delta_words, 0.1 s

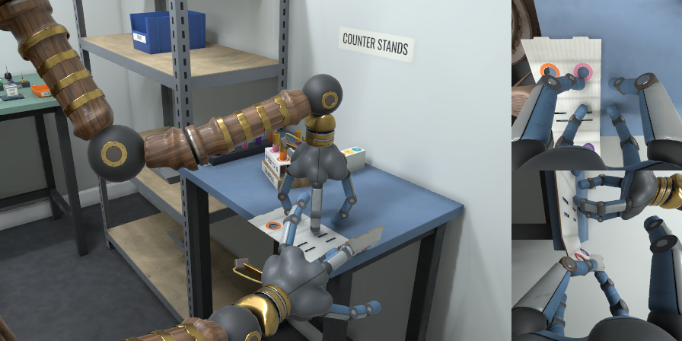R 152 506 771, 65 0 76, 54 -71 -46, 3, tips 0 -11 177, 116 0 177, -4 12 178, -115 0 177. L 137 544 978, 1 100 4, 13 -4 99, 63, tips 0 42 179, 42 -1 179, 0 -40 178, -42 0 179. Base. Camera 1366, 0 40 91, 100 0 0

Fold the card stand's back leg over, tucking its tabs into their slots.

R left 4 down 1 away 6 tipnear 9 tipright 11 close 3t499509495i500500500m511484490r499500500 L left 1 down 12 away 1 tipaway 1 open 18t500500500i504501501m496482505r500500500 B500500500
